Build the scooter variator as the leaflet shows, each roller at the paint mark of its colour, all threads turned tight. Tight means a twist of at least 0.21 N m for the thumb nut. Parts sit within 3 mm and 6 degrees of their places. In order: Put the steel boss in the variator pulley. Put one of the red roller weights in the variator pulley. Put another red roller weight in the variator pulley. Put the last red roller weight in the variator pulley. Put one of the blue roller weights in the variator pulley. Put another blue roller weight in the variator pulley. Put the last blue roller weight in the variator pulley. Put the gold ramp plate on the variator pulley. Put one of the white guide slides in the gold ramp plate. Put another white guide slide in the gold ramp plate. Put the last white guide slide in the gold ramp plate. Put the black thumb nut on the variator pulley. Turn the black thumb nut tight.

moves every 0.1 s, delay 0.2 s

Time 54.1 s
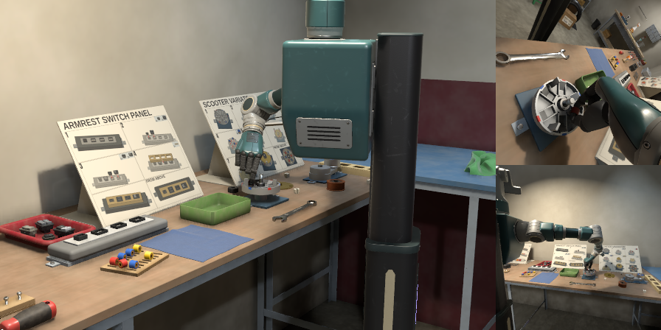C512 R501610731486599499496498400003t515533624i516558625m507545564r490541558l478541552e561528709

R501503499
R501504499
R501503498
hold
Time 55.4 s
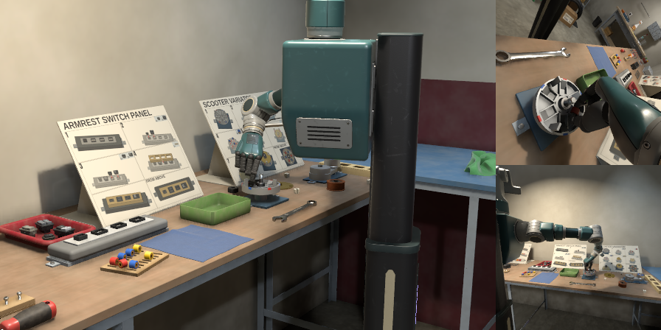C512 R501612731486599500495499400006t515531624i516560625m507545564r490541558l478541552e561528709

Ri499503500r500498503l501498503
Rm500498505r500497504
Rm500499504r500498503l501498503
R501493499i500501500l500499503
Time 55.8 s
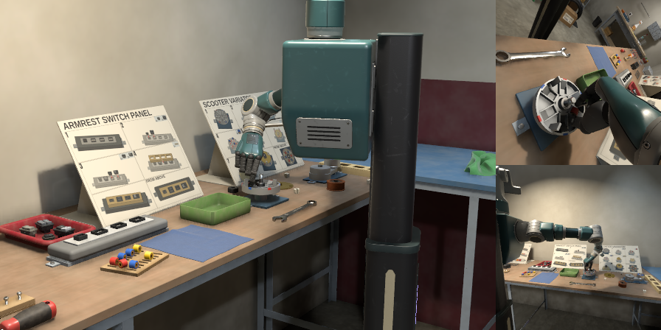C512 R501612731486599500495499400010t515529624i515564625m507544567r491540561l479539555e561528709

R503481499m500500502r500500502l500500502
R500471491500501500500m499500502l500500502
R493467478500502500500m499500502r500500502
R484474463500504499500m500500502r500501501l500500502
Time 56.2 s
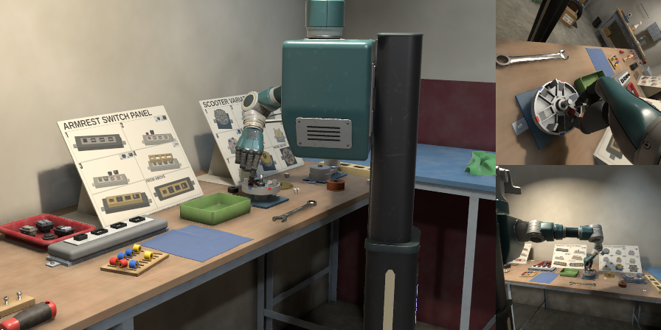C512 R501605730486599500495499400010t515529624i515565625m507543570r491539563l479539558e564526708

R477486451500506498500m500500502r500501501
R474495444500506498500m500500502r500501501l500501501
R473499443500507499500m500500502
R473500443500507499500
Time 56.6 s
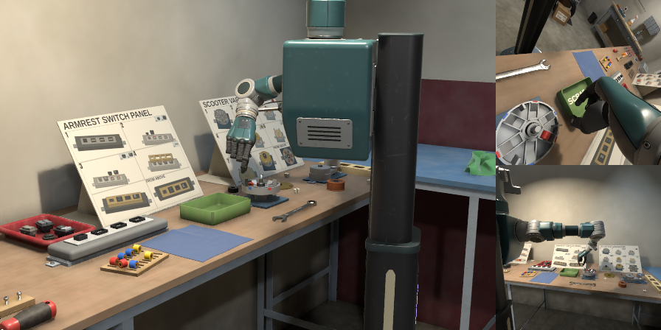C512 R493598712488599501488500401010t515529624i515565625m506543573r491540565l479539559e568522707

R473500443499507499500r499500501
R473500442499507499500m500501501
R473500442500507499500
R474500443500506499500
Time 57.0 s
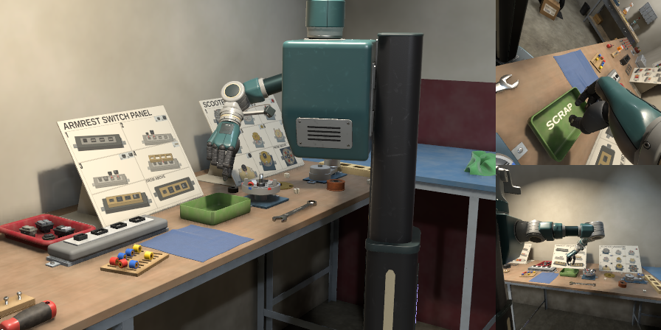C512 R482598688490600502478500402010t515529624i515565625m506543574r490540566l479539560e565524708

R474501443500506499500
R473500443500507499500
R473500443500507499500e464517502
R474500443499507499500e460516500
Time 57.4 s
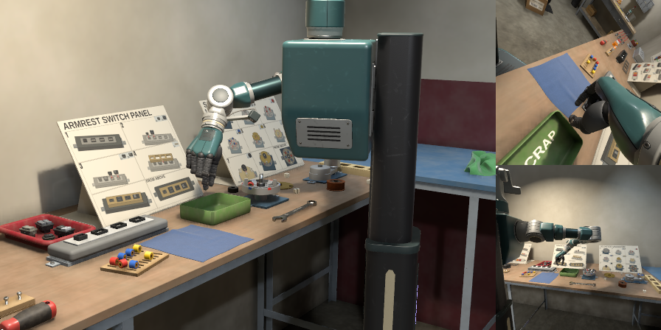C512 R471598664493600503469500405010t515529624i515565625m506544575r490540566l479539560e554531709

R473499443500507499500
R474500443500507499500
R473500443500507499500
R474500444499507499500
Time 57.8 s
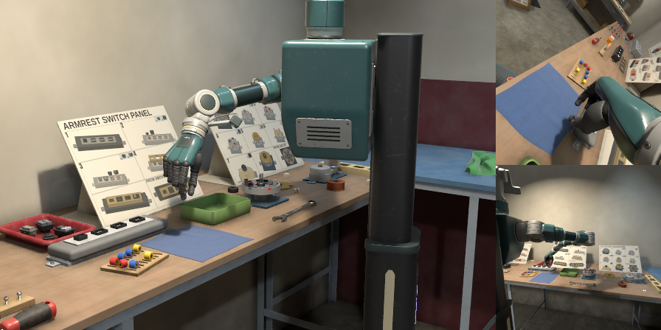C512 R460598640495600503460501408010t515529624i515565625m506544575r490540566l479539560e536539708

R473500444499507499500
R473500443500507499500e446515477
R473500443500507500500e446513472
R474501443500507500500
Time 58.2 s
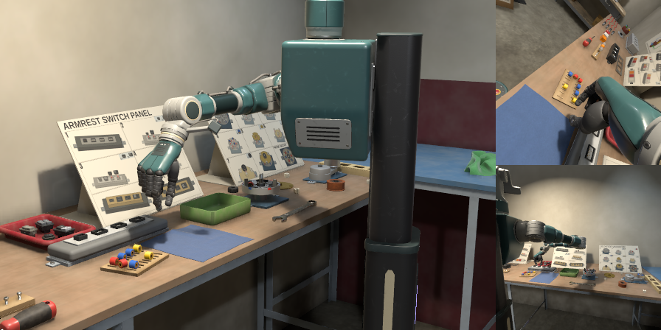C512 R449598617498600502451500413010t515529624i515565625m506544575r490540566l479539560e513547700

R475504444499507499500
R478512451500506499500
R483524462500505500500
R490529476
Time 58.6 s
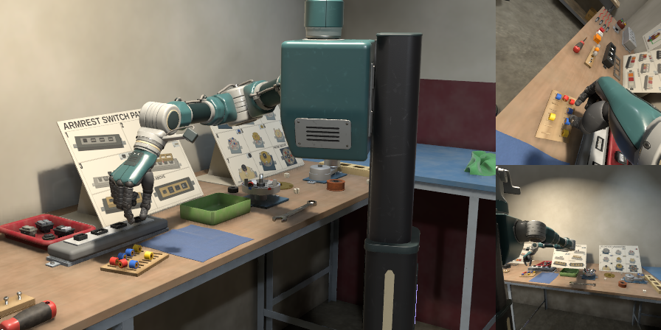C512 R439600596500600501444501417010t515529624i515565625m506544575r490540566l479539560e497552689

R497527490
R500519498
hold
R501502499
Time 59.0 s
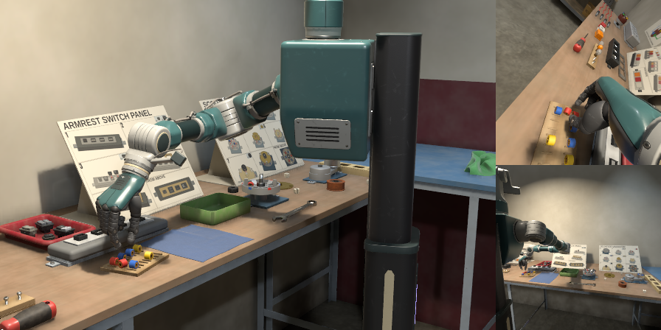C512 R435611588500600501442501419010t515529624i515565625m506544575r490540566l479539560e490560679

hold
hold
R500500500
R500501499500501500500
R496508497499503501500
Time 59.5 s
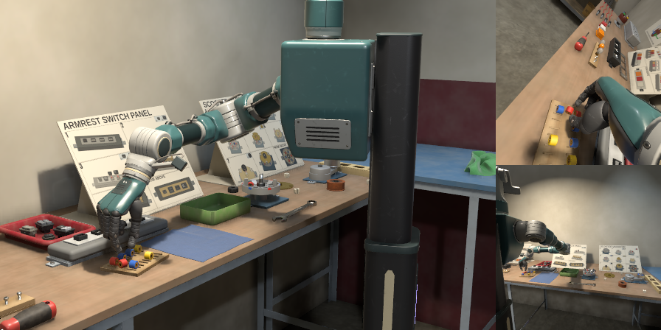C512 R435612588500600501442500419010t515529624i515565625m506544575r490540566l479539560e491560679

R493516495499504501500
R494521496499503501500
R498519497e501507496
R501512499
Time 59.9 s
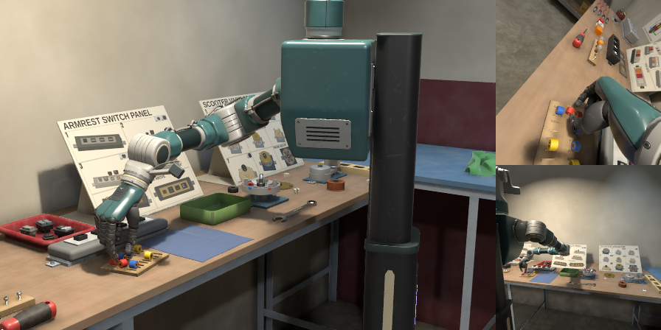C512 R433617587499600499438499422010t515529624i515565625m506544575r490540566l479539560e491564677

hold
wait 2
Rt500502500i500497500
Rt499505500i500495500
Ri500495500
